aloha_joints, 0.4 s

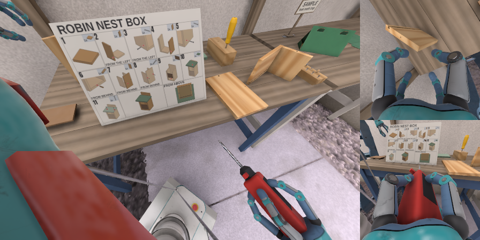R joints 21 44 -92 89 -136 -46 -58, 262 -96 915, 40 92 0, 65 -28 -71, 34, tips 0 -24 122, 22 0 122, 0 23 122, -26 0 122. L joints -39 61 43 84 90 -68 18, 216 737 1073, 49 -3 -87, -48 -84 -25, 61, tips 0 39 123, 38 0 123, 0 -36 123, -37 0 123. Torso joints 641. Base. Head 35 55. Camera 134 41 1224, 47 33 -82, 57 -82 0
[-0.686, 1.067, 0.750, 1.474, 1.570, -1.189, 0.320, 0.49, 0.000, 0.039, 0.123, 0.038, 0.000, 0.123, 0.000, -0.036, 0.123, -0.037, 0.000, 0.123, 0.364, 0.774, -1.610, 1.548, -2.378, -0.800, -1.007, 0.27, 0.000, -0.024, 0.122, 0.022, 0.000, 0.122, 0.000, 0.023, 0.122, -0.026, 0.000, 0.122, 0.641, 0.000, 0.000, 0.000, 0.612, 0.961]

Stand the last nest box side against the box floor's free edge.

[-0.633, 0.870, 0.825, 1.373, 1.706, -1.165, -0.168, 0.47, 0.000, 0.036, 0.123, 0.037, 0.000, 0.123, 0.000, -0.037, 0.123, -0.037, 0.000, 0.123, 0.364, 0.775, -1.609, 1.550, -2.378, -0.798, -1.008, 0.15, 0.000, 0.015, 0.090, -0.025, 0.001, 0.073, -0.001, -0.025, 0.072, 0.024, 0.001, 0.071, 0.641, 0.000, 0.000, 0.000, 0.612, 0.961]
